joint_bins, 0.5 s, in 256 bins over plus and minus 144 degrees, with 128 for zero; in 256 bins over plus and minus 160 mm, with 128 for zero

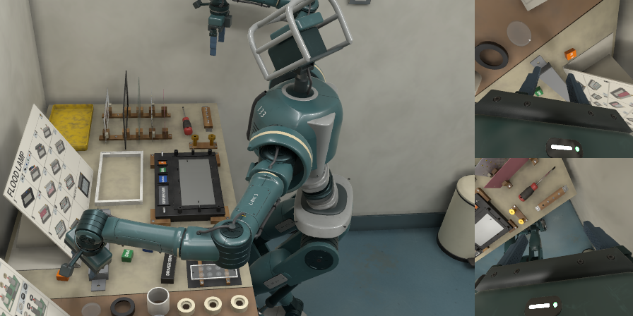R joints -6 120 24 101 -57 99 -158, 363 -399 310, 0 0 -100, 0 -100 0, 110. L joints 89 85 -89 83 -75 73 61, 461 516 105, 30 -24 -92, 85 -36 37, 52. Torso joints 304. Base. Camera -35 1341 1124, 13 -80 -59, -97 -21 7

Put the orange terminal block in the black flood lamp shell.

128 128 128 128 128 128 128 255 132 122 122 119 133 134 162 119 128 128 128 128
